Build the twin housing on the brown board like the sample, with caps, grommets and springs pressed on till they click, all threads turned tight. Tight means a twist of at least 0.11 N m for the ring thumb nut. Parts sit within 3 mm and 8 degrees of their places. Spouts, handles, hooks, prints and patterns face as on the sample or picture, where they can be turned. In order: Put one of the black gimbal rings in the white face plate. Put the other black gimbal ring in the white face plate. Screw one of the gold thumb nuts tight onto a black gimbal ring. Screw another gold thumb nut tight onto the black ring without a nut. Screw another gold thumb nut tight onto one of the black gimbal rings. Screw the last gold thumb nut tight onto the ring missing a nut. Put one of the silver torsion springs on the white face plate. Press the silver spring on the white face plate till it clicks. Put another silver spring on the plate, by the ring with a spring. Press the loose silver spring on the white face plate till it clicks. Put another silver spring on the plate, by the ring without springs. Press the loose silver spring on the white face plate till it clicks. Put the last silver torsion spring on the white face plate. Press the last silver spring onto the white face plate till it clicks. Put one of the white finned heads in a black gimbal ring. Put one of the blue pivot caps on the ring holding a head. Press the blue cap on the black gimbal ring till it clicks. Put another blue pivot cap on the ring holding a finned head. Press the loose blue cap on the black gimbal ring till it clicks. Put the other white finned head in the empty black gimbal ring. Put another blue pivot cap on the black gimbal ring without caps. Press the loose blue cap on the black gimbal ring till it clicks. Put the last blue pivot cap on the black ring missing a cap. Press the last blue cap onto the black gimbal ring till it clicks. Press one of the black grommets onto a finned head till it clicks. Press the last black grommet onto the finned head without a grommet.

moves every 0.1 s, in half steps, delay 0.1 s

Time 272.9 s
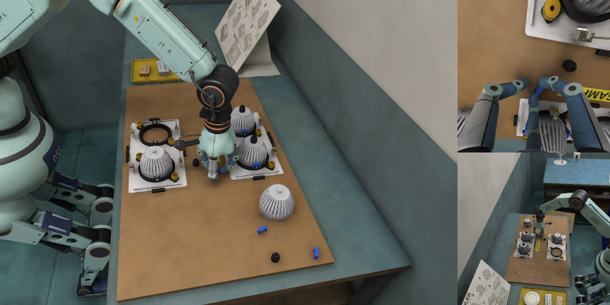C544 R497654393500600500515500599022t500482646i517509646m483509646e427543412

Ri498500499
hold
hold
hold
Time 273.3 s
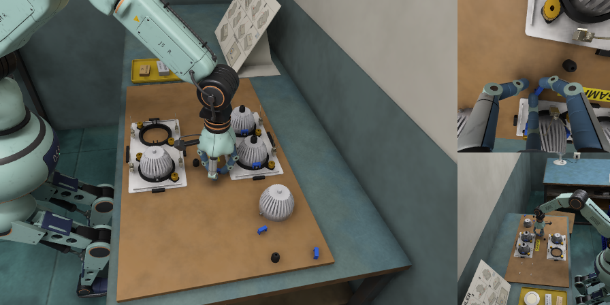C544 R497654393500600500515500599022t500482646i517509646m483509646e427543412

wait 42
R500496500
R500492500
R500482500
R496468500
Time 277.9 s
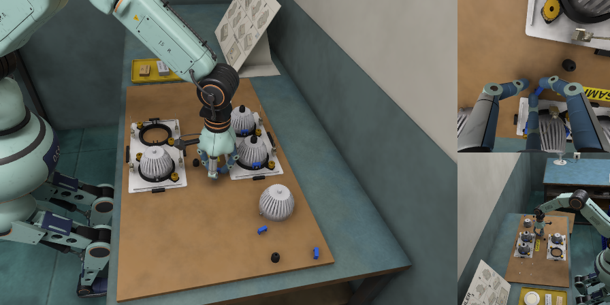C544 R497653393500600500515500599022t500482646i517509646m483509646e427543412

R484446495500496500500
R467430489500490500500
R431444478501480503500
R400468470501472503500
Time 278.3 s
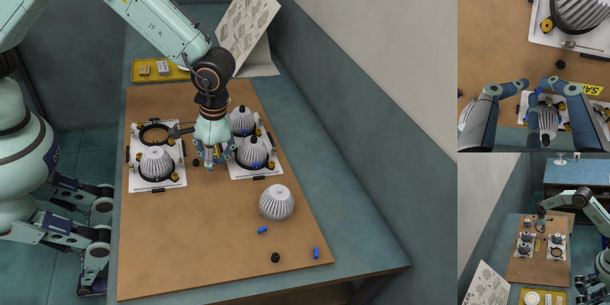C544 R493642392501600500512500599022t500482646i517509646m483509646e421536413

R386484466500468500500
R386496466500468500500
R407520475499474502500
R432542481501480503500
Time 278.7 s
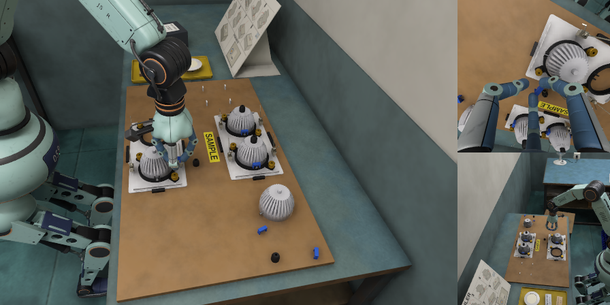C544 R470638385501600500489500599022t500482646i517509646m483509646e406523413

R464544489501488503500
R489536495
R500520500
hold
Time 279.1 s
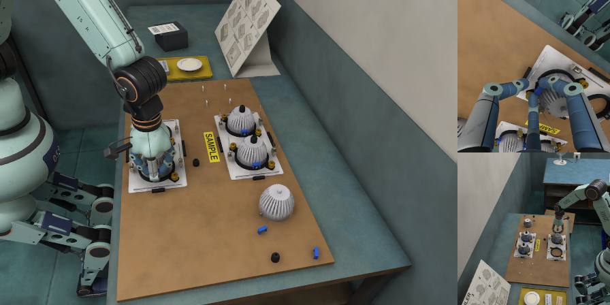C544 R461646382500600500479500598022t500482646i517509646m483509646e406523411

R500500500
hold
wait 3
R502502501500498500500
R503504502500496500500
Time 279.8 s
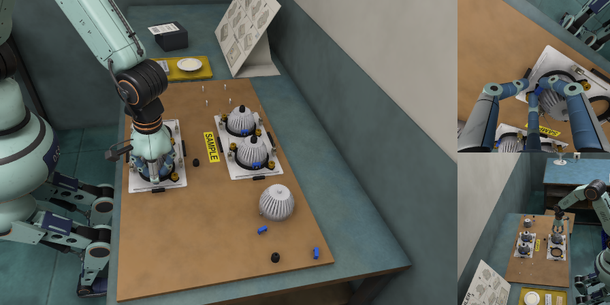C544 R461647382500600500480500598022t500482646i517509646m483509646e406524411

R502504501500496500500
R500506500
R500506500
R500506500
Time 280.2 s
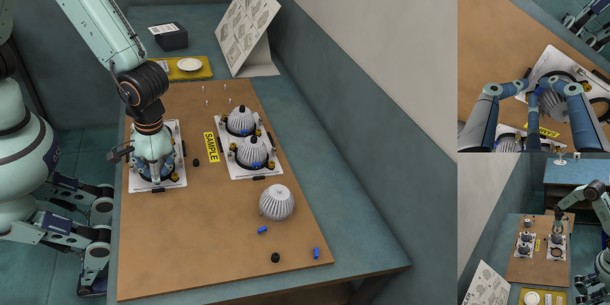C544 R461649383499600500477500597022t500482646i517509646m483509646e407524411

R500508500
R500508500
R500508500
R500508500
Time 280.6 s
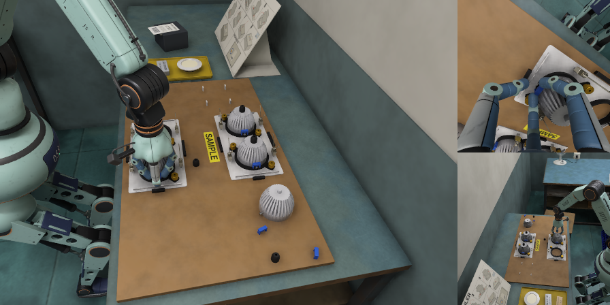C544 R461650383500600500477500597022t500482646i517509646m483509646e408525410

hold
hold
hold
Rt500499500
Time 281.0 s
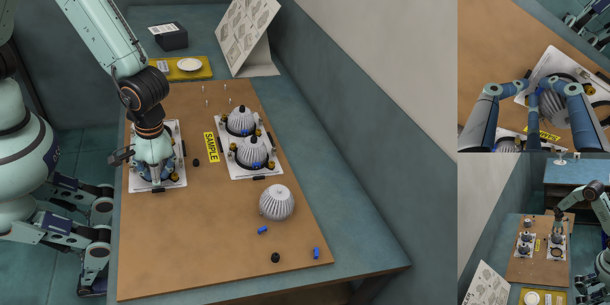C544 R461651383500600500477500597022t500482646i517509646m483509646e408525410

Rt500497501i501501500m499501500
Rt500494501i503503501m497503501
Rt500494501i504503501m496503501
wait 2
Rm499501500
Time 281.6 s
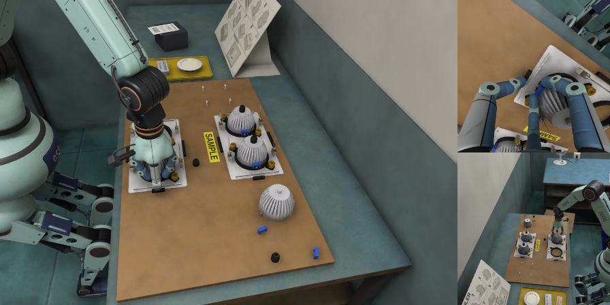C544 R461651383500600500477500597032t500476647i521512647m480512647e408525410

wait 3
R500496500
R500490500
R500484500
R500482500
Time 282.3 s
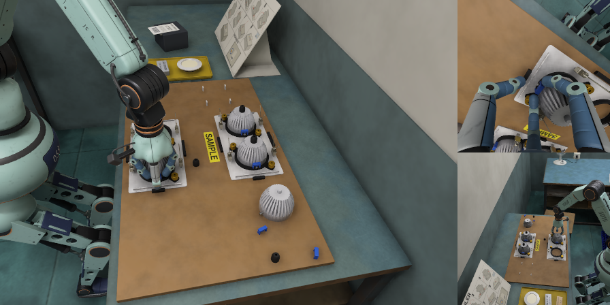C544 R461649383500600500477500597033t500476647i521512647m479512647e407524411

R500486500
R500492500
hold
hold
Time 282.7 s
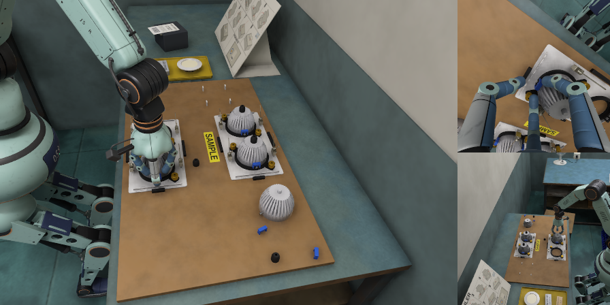C544 R461647383500600500477500597033t500476647i521512647m479512647e406524411

hold
Rt500506500i495497500m505497500
hold
Ri495497500m505497500
R499500502t500506500i495497500m506497500
Rt500505500i495497500m505497500
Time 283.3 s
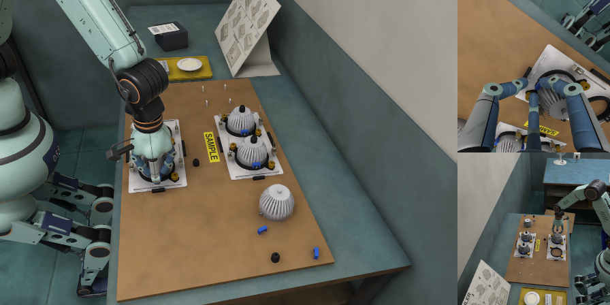C544 R461647383500600500477500597023t500481647i517510647m483510647e406524411

R501500503t500505500i495497500m505497500
R500500504500502500500t500506499i494497499m506497499
Rt500505500i494497500m506497500
R499500502t500505500i495497500m505497500
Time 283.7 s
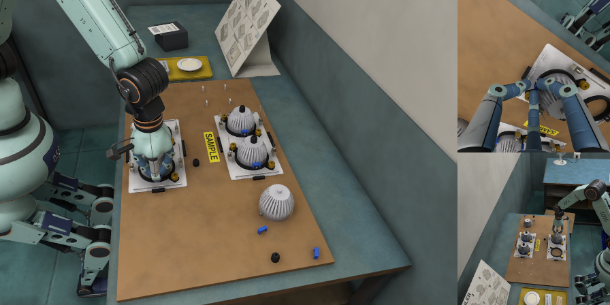C544 R461647383500600500478500598008t500488646i511506647m490506647e406523411

R499502502t500504500i495497500m505497500
R498502503500502500500t500505500i495497499m505497499
Rt500505498i493496496m508495496
R501502503t500511494i485492490m515491490
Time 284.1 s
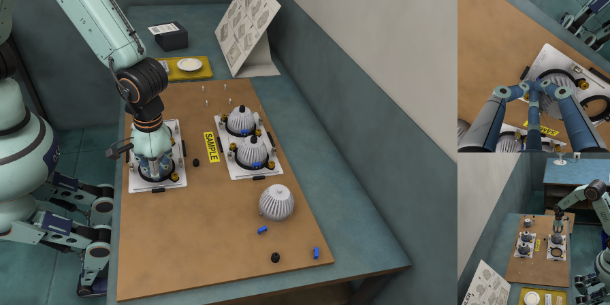C544 R461647384500600500479500598000t500492647i507504648m493504648e406523412

R502506501t500505497i493496496m507496496
R500512500t500504498
R500518500500502500500i494497497
R500522500
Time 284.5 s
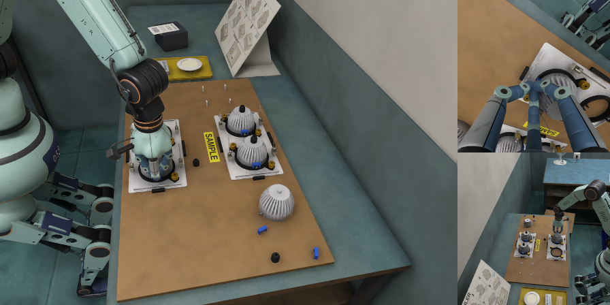C544 R461648384500600500479500598000t500492647i506503647m495503647e407524411

R500528500500500500500i494497498m505497498
R498532499m505497498
R499536497i495498498
Rt500504498
